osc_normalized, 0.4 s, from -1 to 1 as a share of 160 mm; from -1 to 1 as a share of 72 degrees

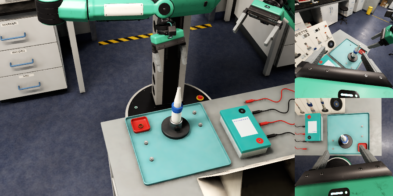R 478 -159 305, 43 10 -90, 22 -98 0, 90. L 512 107 422, 54 -68 -49, -79 -61 -3, 110. Camera 1448 -444 1191, -67 14 -73, 20 98 0

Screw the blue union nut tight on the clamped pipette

done
